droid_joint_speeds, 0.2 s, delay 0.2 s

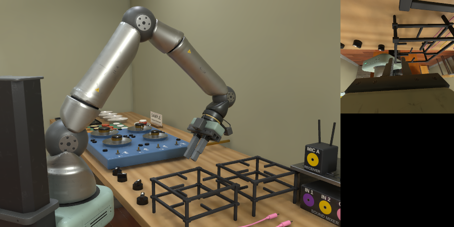R joints 45 29 -1 105 -10 85 -12, 266 -287 1003, -56 32 -77, -49 -87 0, 21. Torso joints 535. Base. Camera -657 -598 1307, 91 38 -17, 38 -93 -1

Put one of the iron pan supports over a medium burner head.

[0.12, 0.30, -0.10, -0.19, -0.04, 0.01, -0.08, 0.80, 0.000, 0.000, 0.000, 0.00]
